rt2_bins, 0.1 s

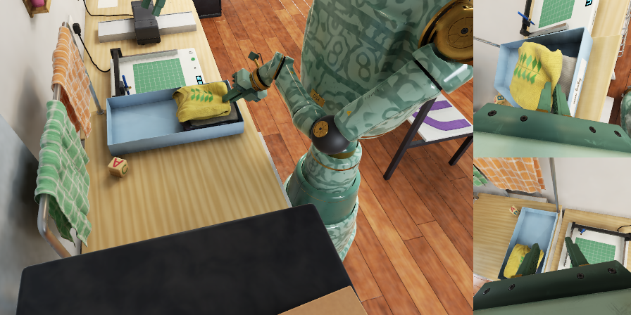R 460 -426 303, 56 14 -81, 23 -97 0, 50. L 315 -221 63, 58 -45 -68, -70 15 -70, 7. Base. Camera 678 562 795, -29 -57 -76, -90 44 1

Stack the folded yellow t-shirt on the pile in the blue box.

0 128 128 128 128 128 128 139 128 128 128 128 128 128 238 128 128 128
